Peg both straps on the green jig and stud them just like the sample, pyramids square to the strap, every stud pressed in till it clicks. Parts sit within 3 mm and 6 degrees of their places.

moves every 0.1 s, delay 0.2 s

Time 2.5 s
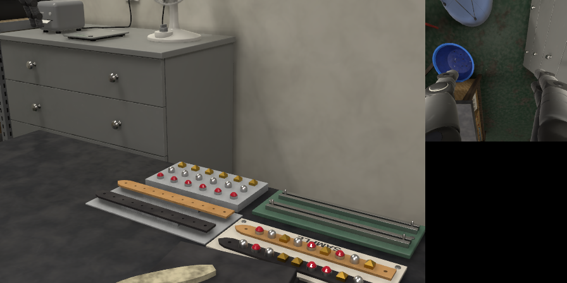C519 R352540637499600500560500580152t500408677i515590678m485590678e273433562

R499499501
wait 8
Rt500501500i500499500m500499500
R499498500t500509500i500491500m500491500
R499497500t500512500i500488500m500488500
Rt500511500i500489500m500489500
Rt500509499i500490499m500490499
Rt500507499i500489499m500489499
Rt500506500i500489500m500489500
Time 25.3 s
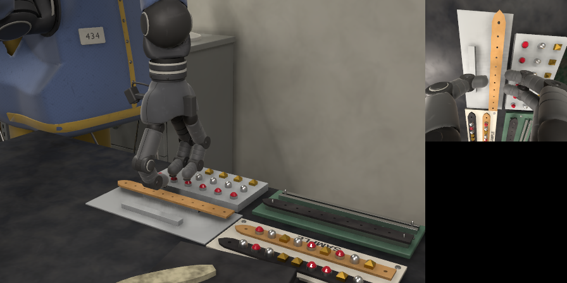C519 R481586455500600500555500584029t500474659i515525660m485525660e380462441

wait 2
R499503501
R499508501500501500500
R499511501
R500510500
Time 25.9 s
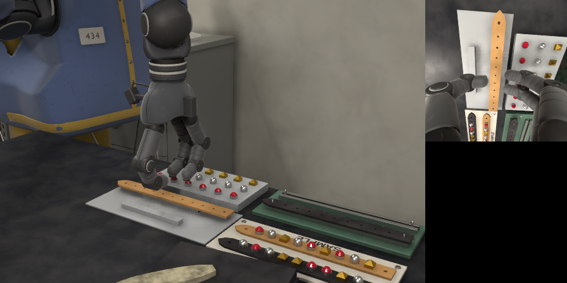C519 R481587455500600500555500584029t500474659i515525660m485525660e380462441

R500508501
R500506501
R500503501
hold
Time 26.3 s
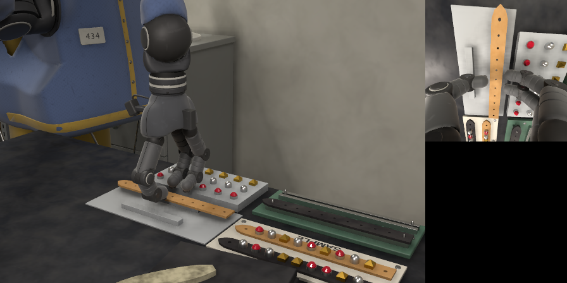C519 R481592455500600501555500583029t500474659i515525660m485525660e381465439

hold
Rt500506500i500495500m500495500
hold
Ri500495500m500495500
Rt500503500i500495500m500495500
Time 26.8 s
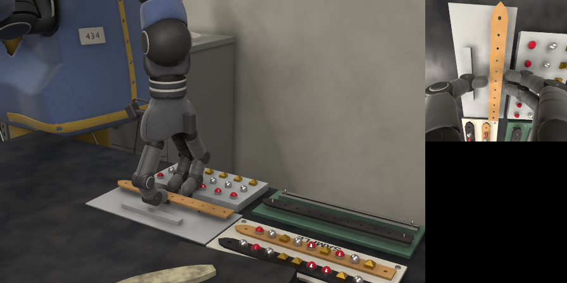C519 R481593455500600501555500583027t500475659i515524660m485524660e381466439

Rt500499500i500495500m500498500
Rt500500499i500498499m500498499
Rt500503496i500497497m500496497
Rt500507496i500496497m500495497
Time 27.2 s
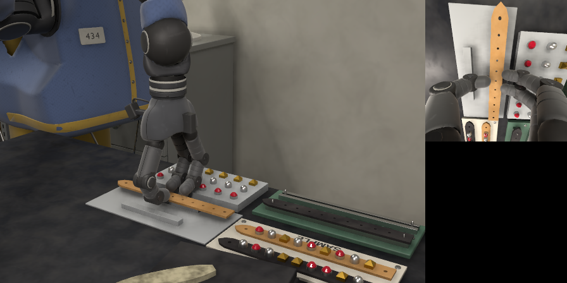C519 R481593455500600501555500583019t500478659i515519661m485519661e381466439

hold
Rt500508497i500494498m500494498
hold
hold
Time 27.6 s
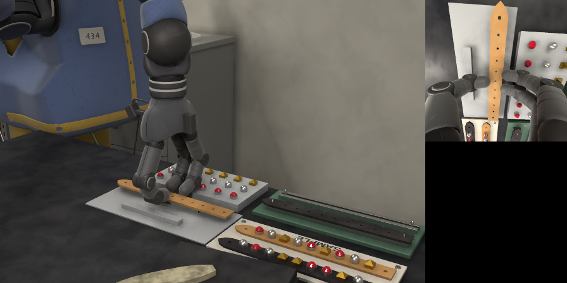C519 R481593455500600501555500583019t500478658i515519660m485519660e381466439

R500495501i500494497m500493497
R500490501e499495502
R502485501e500492504
R506483502
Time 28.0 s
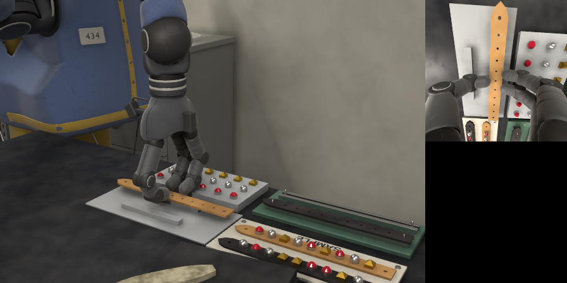C519 R481592455500600501555500583018t500478659i515519661m485519660e381466439

R513484500
R522486499
R535492498
R545496497e543498505
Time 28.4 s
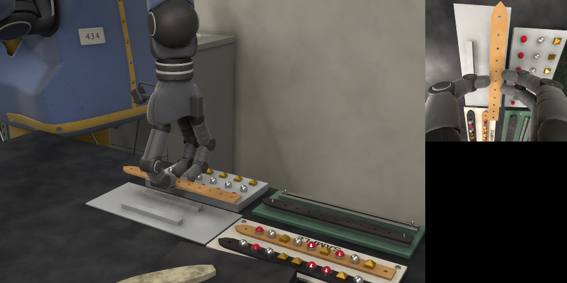C519 R485585455500600501555500583018t500478659i515519661m485519660e383462441

R550499497e547499507
R550499496e546502508
R549498496
R549498496
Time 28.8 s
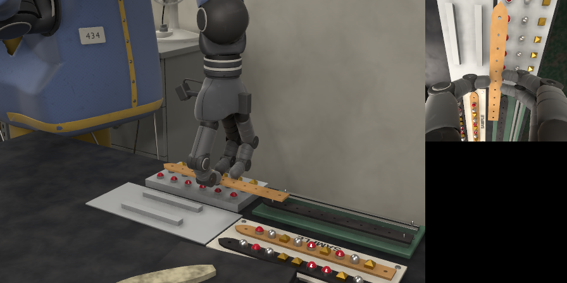C519 R505585453499600501555500583018t500478659i515519661m485519660e400460444

R549498496
R548499497e543507513
R541500498e538506513
R531502498e530508510
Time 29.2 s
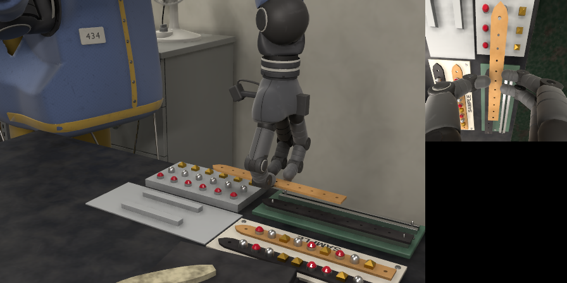C519 R524584450499600501555500583018t500478659i515519661m485519660e421462449

R521504498
R515506499
R509505500
R505503501
